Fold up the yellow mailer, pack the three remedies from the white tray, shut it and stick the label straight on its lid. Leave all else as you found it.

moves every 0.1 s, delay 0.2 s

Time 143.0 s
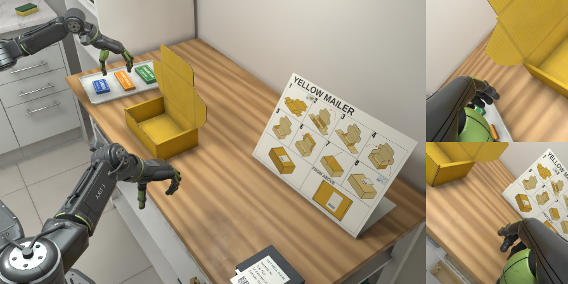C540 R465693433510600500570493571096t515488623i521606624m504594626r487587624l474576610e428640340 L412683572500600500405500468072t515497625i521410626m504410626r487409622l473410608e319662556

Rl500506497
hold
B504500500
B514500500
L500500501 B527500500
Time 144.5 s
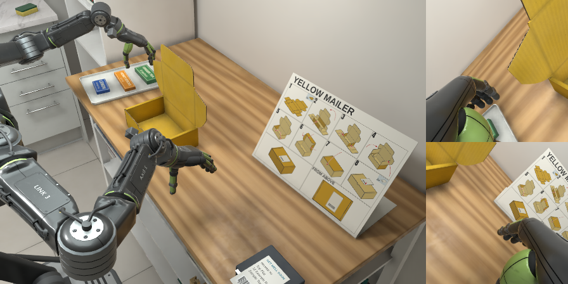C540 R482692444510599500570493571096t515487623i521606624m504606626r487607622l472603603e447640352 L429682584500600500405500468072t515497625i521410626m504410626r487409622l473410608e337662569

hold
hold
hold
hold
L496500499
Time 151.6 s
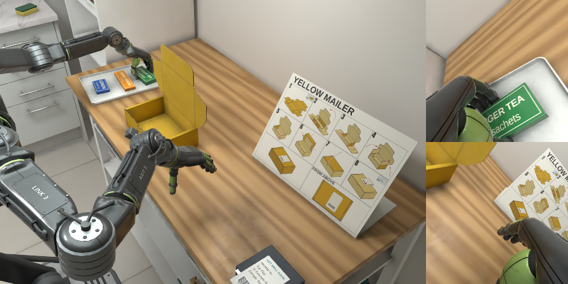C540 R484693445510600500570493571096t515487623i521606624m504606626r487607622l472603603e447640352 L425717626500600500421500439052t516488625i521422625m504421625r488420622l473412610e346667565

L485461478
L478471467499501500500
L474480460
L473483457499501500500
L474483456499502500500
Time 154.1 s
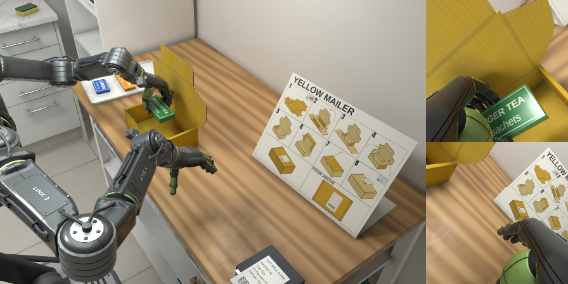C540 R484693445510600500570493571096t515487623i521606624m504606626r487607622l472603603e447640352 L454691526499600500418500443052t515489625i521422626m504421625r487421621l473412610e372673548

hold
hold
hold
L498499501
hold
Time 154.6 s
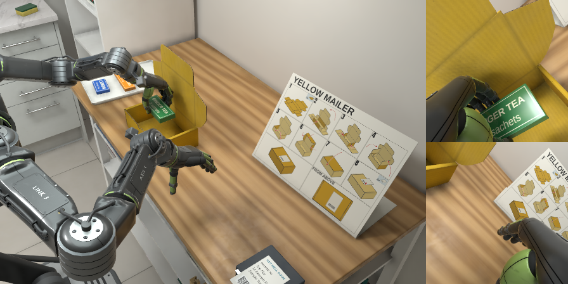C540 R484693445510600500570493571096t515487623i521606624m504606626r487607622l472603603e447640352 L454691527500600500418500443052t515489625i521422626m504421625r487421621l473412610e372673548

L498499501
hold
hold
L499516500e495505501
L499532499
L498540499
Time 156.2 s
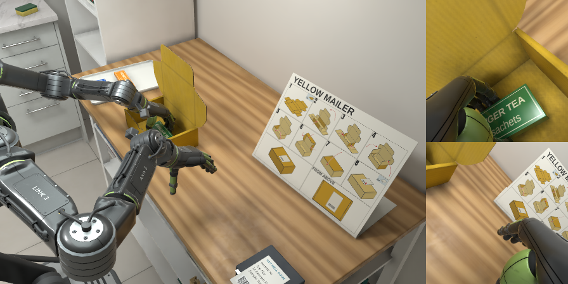C540 R484693445510600500570493571096t515487623i521606624m504606626r487607622l472603603e447640352 L454719526500600500417500444055t515491625i521421626m504420625r487420621l473412610e364684545

Lt500507500i500489500m500490500
Lt500503500l499497499
Li500499500l500502501
hold
Ll500501501
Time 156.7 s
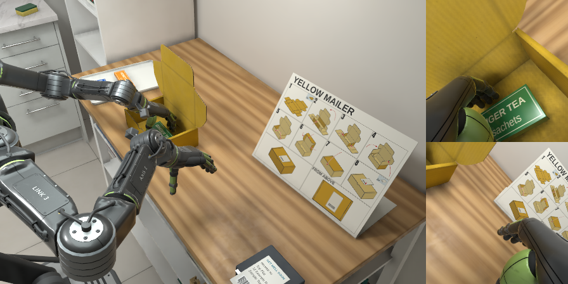C540 R484693445510600500570493571096t515487623i521606624m504606626r487607622l472603603e447640352 L454719526500600500417500444075t515499625i521408626m504409625r487409621l472405607e364684545

hold
hold
L499478500e506490505
L498458501
L497449502
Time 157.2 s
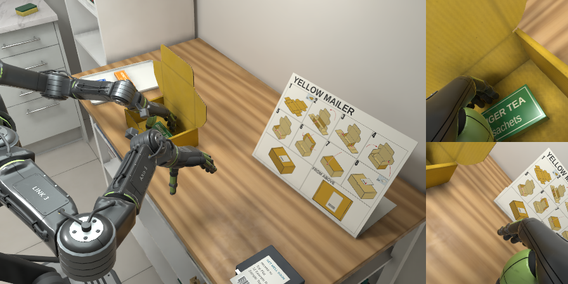C540 R484693445510600500570493571096t515487623i521606624m504606626r487607622l472603603e447640352 L454715526500600500417500444074t515498625i521408626m504408625r487409621l473408608e365682546

L495452505
L486460516
L476471528
L469483537e471491525
L465492541
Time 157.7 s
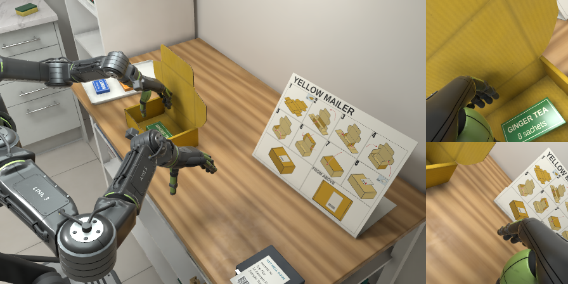C540 R484693445510600500570493571096t515487623i521606624m504606626r487607622l472603603e447640352 L449693533501600500417501444074t515498625i521408626m504408625r487409621l473408608e365674552

L464497542
L465497542
L466497542
L467497543
L470499545500501500500
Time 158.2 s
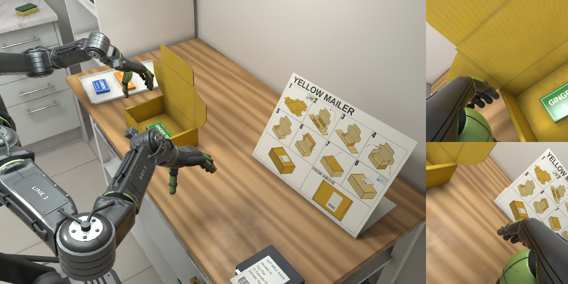C540 R484693445510600500570493571096t515487623i521606624m504606626r487607622l472603603e447640352 L430691555500600500417501444074t515498625i521408626m504408625r487409621l473408608e342671564

L472501547500502500500
L474504548500503500500e463485508
L476506548500503500500t500502500i500498500
L479509549500503500500t500496500i500501500m500502500
L482511549500503500500t500499500m500501500r500501500l500499500
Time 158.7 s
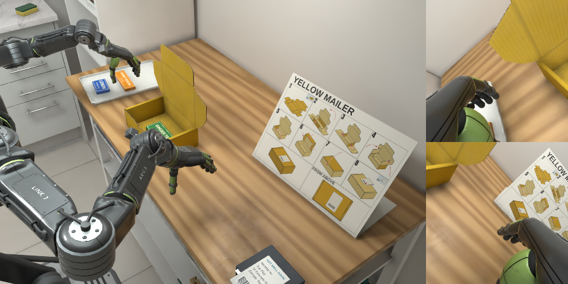C540 R484693445510600500570493571096t515487623i521606624m504606626r487607622l472603603e447640352 L416692580500600500415500448075t515498625i521408626m504408625r487409621l473408608e321664569

L483513549500502500500t500495500i500501500m500501500
L484514549501502500500t500500499i500502500m500501500
L484514549501503500500t500496500i500501500m500502500
L485513545t500501500m500501500
L491507528500501500500
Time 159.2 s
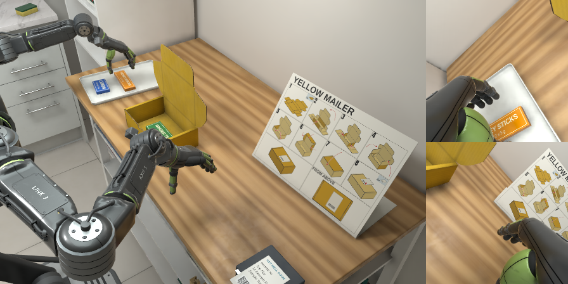C540 R484693445510600500570493571096t515487623i521606624m504606626r487607622l472603603e447640352 L407700607500600500412500452070t515495624i521410626m504410625r487409621l473408608e316662569

L497501508
hold
L499499498501500500500
hold
L500501499
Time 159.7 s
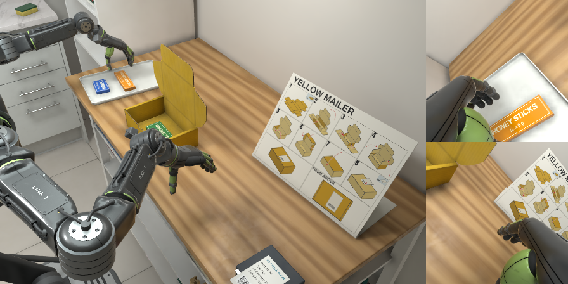C540 R483693445510600500570493571096t515487623i521606624m504606626r487607622l472603603e447640352 L405702614500600500412500453070t515495625i521410626m504411625r487409621l473408608e317662569

L502514500
L503527501
L502530501
L501525500
L500522500
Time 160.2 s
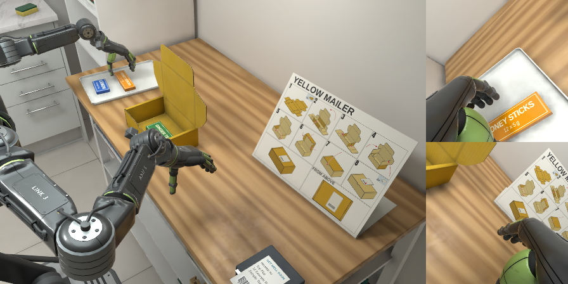C540 R484693445510600500570493571096t515487623i521606624m504606626r487607622l472603603e447640352 L406711615500600500412500453070t515496625i521410626m504411625r487409621l473408608e318666568

L499519499
L499510499
L499502500
hold
Lt500497499i500502499m499505500r500505500l500507501
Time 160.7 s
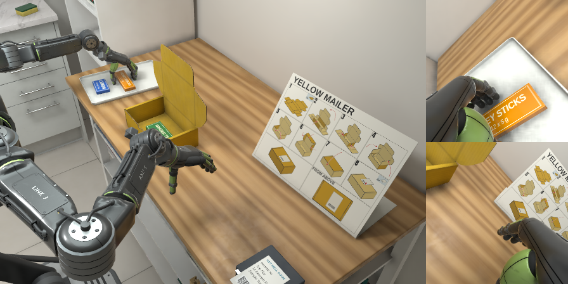C540 R483693445510600500570493571096t515487623i521606624m504606626r487607622l472603603e447640352 L406719615500600500412501453070t515496625i521410626m505411625r487409621l473408608e319669567

Lt500497500
Lt500496500i500503500r500505500l500507501
Lt500495500i500506500m500505500r500505500l499505500
Lm500505500r500505500l500505500
Li500505500m500505500r500505500l500504500
Lt500495500i500505500m500499500r500505500l500505500
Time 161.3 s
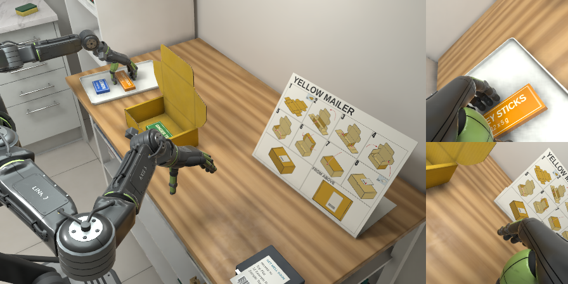C540 R484693445510600500570493571096t515487623i521606624m504606626r487607622l472603603e447640352 L406719615501600500412501453060t515491624i521416625m504415625r488417621l473419609e319669567

Lt500495500i500505500m500499500r500505500l500505500
Lt500495500i500505500r500505500
Lt500495500i500505500r500505500l500505500
Lt500495500r500499500l500505500
Lt500495500i500505500r500498500l500505500
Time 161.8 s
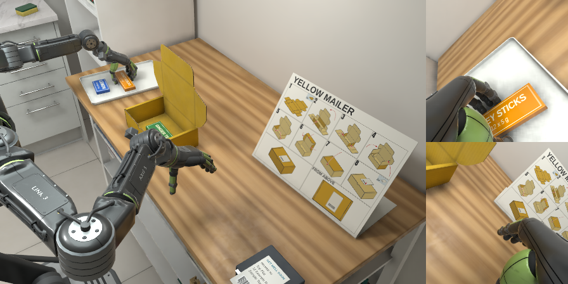C540 R484693445510600500570493571096t515487623i521606624m504606626r487607622l472603603e447640352 L406719615500600500412500453053t515486624i521421625m504414625r488424622l473425609e319669567

Lt500495500i500505500r500498500l500505500
Lt500495500i500505500l500505500
Lt500495500i500506500l500505500
Lt501500500l500505500
Lt500499500i500502500l499499500
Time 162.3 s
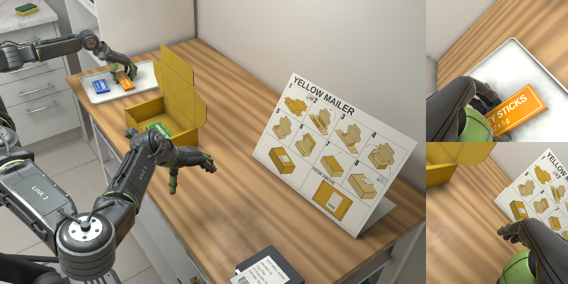C540 R483693445510600500570493571096t515487623i521606624m504606626r487607622l472603603e447640352 L406719615501600500412501453048t515483625i521425626m504414625r487423622l473433609e319669567

Lt501491499i500506499m500503500r500501500l500489500
Lt501482497i500509498m500505500r500502500
Lt502477495i500513497m500506499r500503500
hold
Lt501479495i499517496m500504499r500503499l500502500
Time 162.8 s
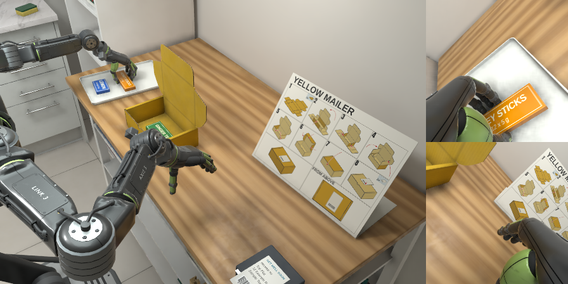C540 R483693445510600500570493571096t515487623i521606624m504606626r487607622l472603603e447640352 L406719615501600500412501453043t515479624i521424626m504419625r487423622l473424609e319669567

Lr500504499
hold
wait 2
L499483499
L499465497
L498454490500499500500
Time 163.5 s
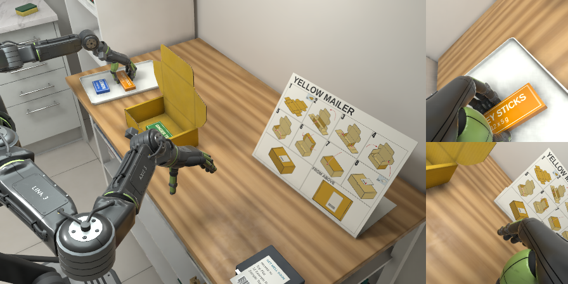C540 R484693445510600500570493571096t515487623i521606624m504606626r487607622l472603603e447640352 L406717615500600500412500453040t515479624i521425625m504422624r487424621l473426609e319668567

L497457479500498500500
L497463467500497500500
L499470458500497500500e486488502
L504477454500497500500
L511481453500497500500
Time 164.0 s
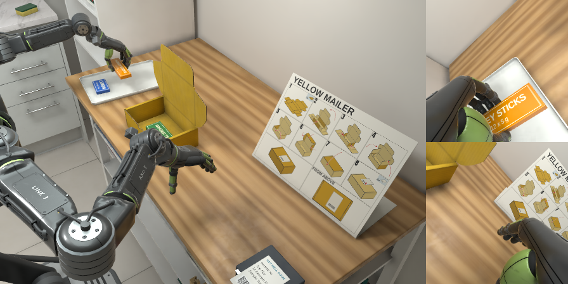C540 R483693445510600500570493571096t515487623i521606624m504606626r487607622l472603603e447640352 L405697602500600500413500450040t515479624i521425625m504422624r487424621l473426609e312661569

L519487453499498500500
L524491453499498500500
L526494454
L526494455500498500500
L526494455
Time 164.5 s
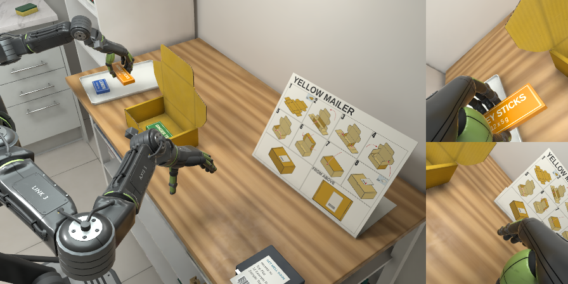C540 R484693445510600500570493571096t515487623i521606624m504606626r487607622l472603603e447640352 L416691577500600500416500446040t515479624i521425625m504422624r487424621l473426609e322665569

L526495455500499500500
L528497456
L530499458
L531501459e544505485
L532501459e543503483
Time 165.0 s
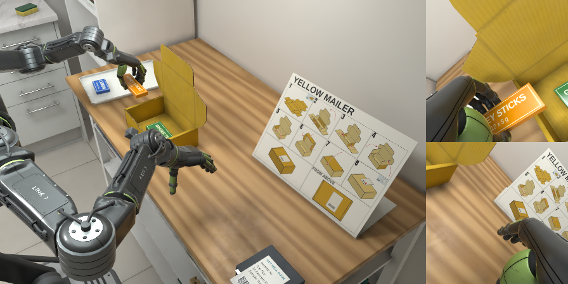C540 R484693445510600500570493571096t515487623i521606624m504606626r487607622l472603603e447640352 L431689554500600500417500444040t515479624i521425625m504422624r487424621l473426609e344671564

L532501460e542503480
L531502460e541503477
L531502460e540501475
L529501463e536499475
L518500477
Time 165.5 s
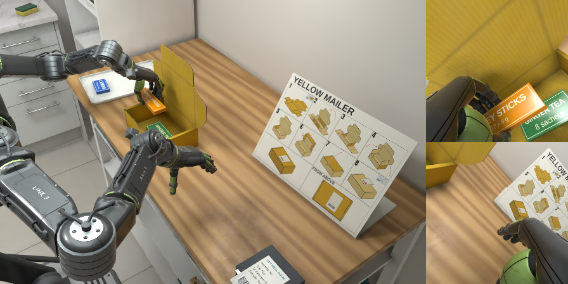C540 R484693445510600500570493571096t515487623i521606624m504606626r487607622l472603603e447640352 L449691532499600500417500444040t515479624i521425625m504422624r487424621l473426609e366672553

L504499493
L498499501
hold
hold
hold
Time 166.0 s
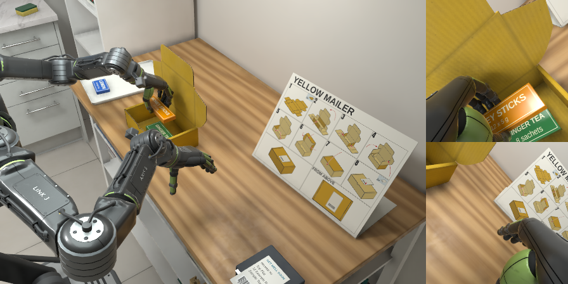C540 R484693445510600500570493571096t515487623i521606624m504606626r487607622l472603603e447640352 L454691526500600500417500444040t515479624i521425625m504422624r487424621l473426609e372672549

L499513499
L499528499
L498535500
L498532501
L498528501
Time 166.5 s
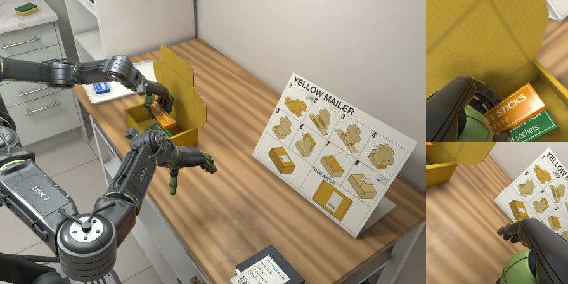C540 R484693445510600500570493571096t515487623i521606624m504606626r487607622l472603603e447640352 L454701526500600500417500444040t515479624i521425625m504422624r487424621l473426609e369676547

L498523500
L499517499
L499513500t501485497i500513498r500502500
L499507500t500495499i500504499r500501500
Lt500501500i500499500m500499500r500499500l500499500
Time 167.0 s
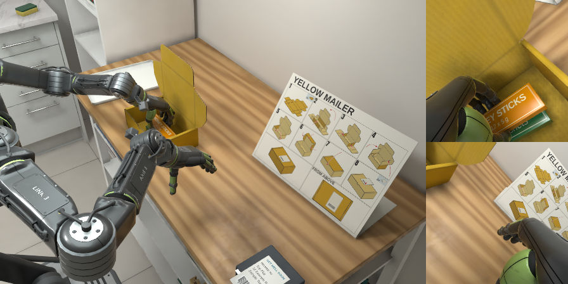C540 R484693445510600500570493571096t515487623i521606624m504606626r487607622l472603603e447640352 L454713526500600500417500444040t515479624i521425625m504422624r487424621l473426609e366681546

Lt500503500i500497500m500496500r500497500l500496500
L498498500t500505500i500495500m500494500r500495500l500494500
Lt500512500i500491500m500492501r500491500l500489500
Lt500510500i500493500m500497501r500494500l500491500
Lt500506500i500496500m500499501l500494500
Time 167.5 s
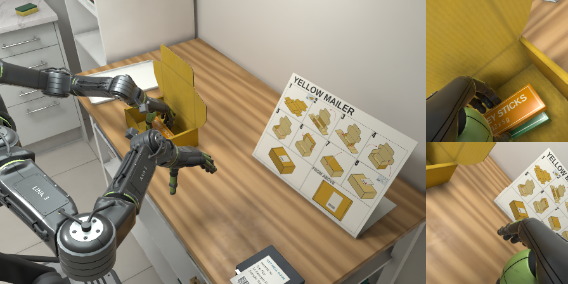C540 R484693445510600500570493571096t515487623i521606624m504606626r487607622l472603603e447640352 L454714526500600500417500444053t515485624i521419625m504416624r487418622l473419610e365682546

Ll500498500
Ll500499500
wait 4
L499479500e506490505
L498458501e511482508
L495451506e508480510
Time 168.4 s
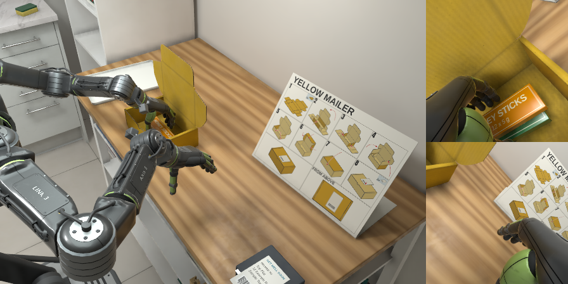C540 R484693445510600500570493571096t515487623i521606624m504606626r487607622l472603603e447640352 L454711526500600500417500444061t514491624i521415626m504415625r487415621l473413609e366680546

L489456513e501482512
L479469525e486488519
L470483536e472493524
L465491541
L465494541
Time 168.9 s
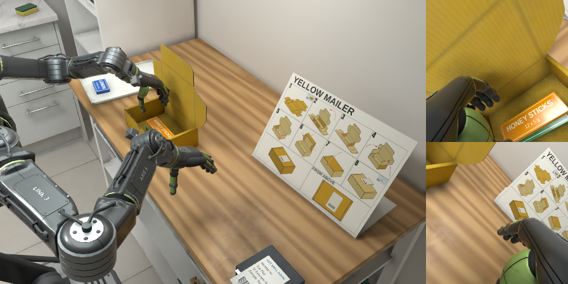C540 R484693445510600500570493571096t515487623i521606624m504606626r487607622l472603603e447640352 L446692536500600501417500444061t514491624i521415626m504415625r487415621l473413609e362673555

L466497541
L466497541t501501500m500499500r500499500l500499500
L465499540
L464502540500501500500t500502500i500498500m500497500r500497500l500498500
L463505540500503500500t500502500
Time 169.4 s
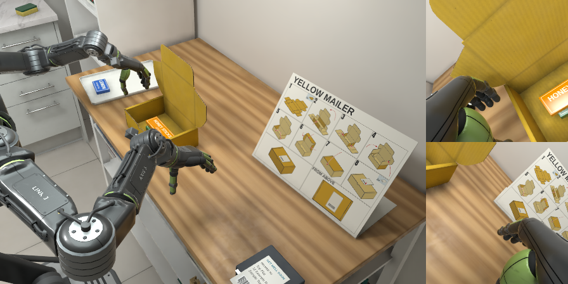C540 R484693445510600500570493571096t515487623i521606624m504606626r487607622l472603603e447640352 L428691558500600500417500444062t515492624i521415626m504415625r487414621l473412609e338670565

L463507539500504500500t500503500i500496500m500496500r500496500l500497499e449484508
L463508537500504500500t500503500
L463508538500504500500t500504500i500496500m500497500r500497500l500496499
L463509538500504500500i500498500m500498500
L463509537500504500500t500504500i500497500m500497500r500497500l500497499
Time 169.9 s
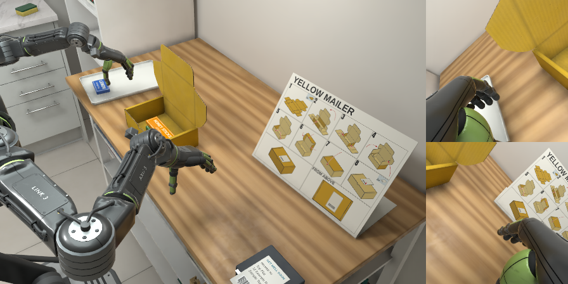C540 R483693445510600500570493571096t515487623i521606624m504606626r487607622l472603603e447640352 L408695579500600500413500450070t515496624i521410626m504410625r487410622l473408608e312662569

L463509537500504500500
L463509537500504500500t500504500i500496500m500496500r500496500l499496498
L463509537500504500500
L465508535500503500500
L478505522500502500500
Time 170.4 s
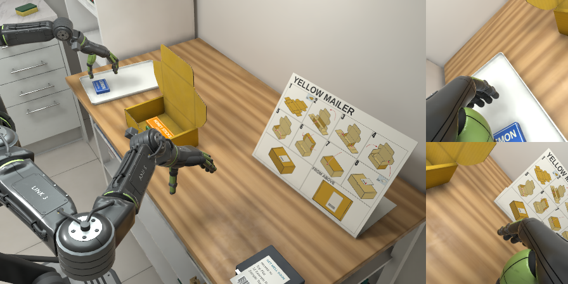C540 R483693445510600500570493571096t515487623i521606624m504606626r487607622l472603603e447640352 L388700599500600500410500457080t515501624i521406626m504406625r487405622l473407608e294649566

hold
hold
hold
hold
hold
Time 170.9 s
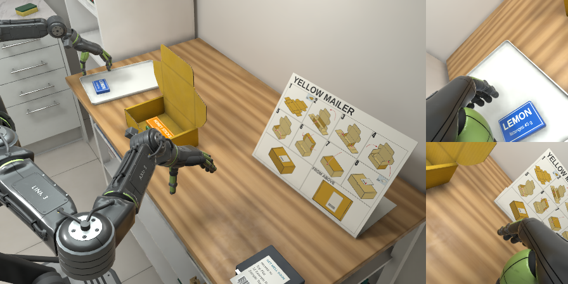C540 R484693445510600500570493571096t515487623i521606624m504606626r487607622l472603603e447640352 L383702605500600500409500459081t515502624i521405626m504405625r487405622l473407608e292646566

L499499498
L499499497
hold
hold
hold
L505513497t500497500i500501500m500501500r501501500l499497499
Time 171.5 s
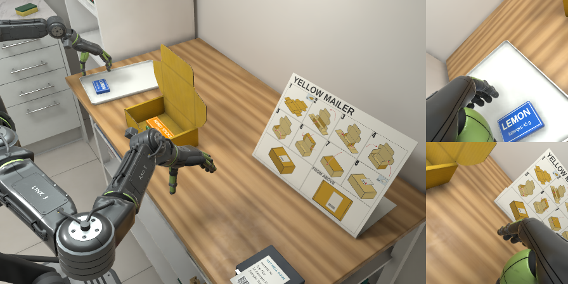C540 R483693445510600500570493571096t515487623i521606624m504606626r487607622l472603603e447640352 L383702604500600500409500459081t515502624i521405626m504405625r487405622l473407608e291646566

L509527495500501500500t500492501i500503500m500502500
L508531495t500496500i500501500m500501500r500501500
L505526497t500501500l500499500
L501522498
L499518498
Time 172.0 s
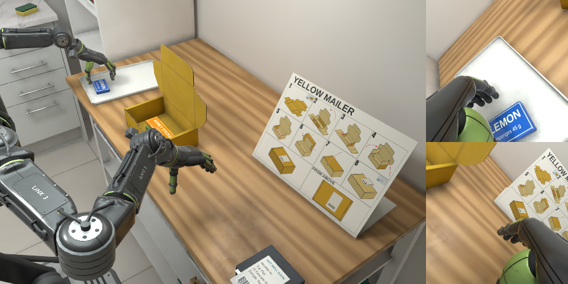C540 R484693445510600500570493571096t515487623i521606624m504606626r487607622l472603603e447640352 L386714603500600500408500460075t515497625i521407626m504406625r487406622l472405607e295653566

L499510499
L500503499
hold
Lt500496500i500504500m500505500r500505500l500502501
hold
L499500499t500496500i500504500r500505500l500502501
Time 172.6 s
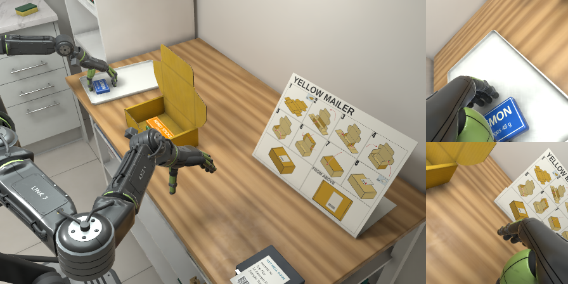C540 R483693445510600500570493571096t515487623i521606624m504606626r487607622l472603603e447640352 L387719603500600500408500460078t515499625i521406626m504407625r487406622l472405607e296656565

Lt500496500i500504500m500505501r500505500l500504501
Lt500496500i500504500r500505500l500504501
Lt500496500i500504500m500505500r500505500l500505501
Lt500501500i500504500m501500500r500505500l500507501
Li500504500r500505500
